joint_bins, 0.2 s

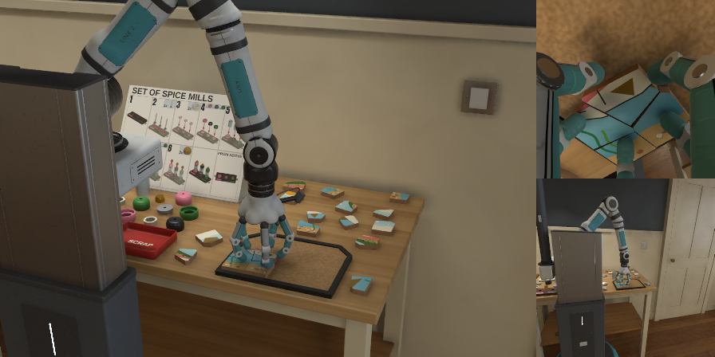R joints 74 32 132 0 16 112, 160 -355 36, 0 0 -100, -99 11 0, 71, tips 0 -42 147, 41 -13 147, 25 34 147, -27 37 147, -43 -14 146. Torso joints 783. Base. Camera -1044 -851 781, 85 34 -40, 37 -93 -1

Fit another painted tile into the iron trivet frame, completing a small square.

128 124 129 128 131 128 108 128 129 128 126 128 128 128 128 128 130 126 128 131 129 128 128 128 128 128
